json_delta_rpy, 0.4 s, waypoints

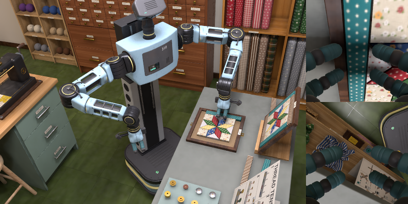R 351 -343 86, 0 0 -100, -93 37 0, 30, tips 19 -23 109, 19 23 109, -19 23 109, -19 -23 109. L 426 184 17, 0 0 -100, 50 -87 0, 32, tips 19 24 109, 19 -24 110, -19 -24 110, -19 24 110. Base. Camera 1289 -823 1250, -64 41 -64, 60 79 -10

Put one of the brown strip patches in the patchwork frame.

{"right": {"position": {"x": 0.0, "y": -0.2, "z": -0.1}, "rotation": {"roll": -0.1, "pitch": -0.1, "yaw": 0.1}, "thumb": {"thumb_x": 0.0, "thumb_y": -0.1, "thumb_z": 0.0}, "index": {"index_x": 0.0, "index_y": 0.2, "index_z": 0.0}, "middle": {"middle_x": 0.0, "middle_y": 0.1, "middle_z": 0.0}, "ring": {"ring_x": 0.0, "ring_y": -0.7, "ring_z": 0.0}}, "left": {"position": {"x": 5.9, "y": 17.8, "z": 26.7}, "rotation": {"roll": 0.0, "pitch": 0.0, "yaw": 5.5}, "thumb": {"thumb_x": 0.0, "thumb_y": 0.1, "thumb_z": -0.1}, "index": {"index_x": 0.0, "index_y": -0.1, "index_z": -0.1}, "middle": {"middle_x": 0.0, "middle_y": -0.8, "middle_z": 0.0}, "ring": {"ring_x": 0.0, "ring_y": -0.1, "ring_z": 0.1}}, "base": {"forward": 0.1, "left": 0.2, "turn_left": 0.0}}
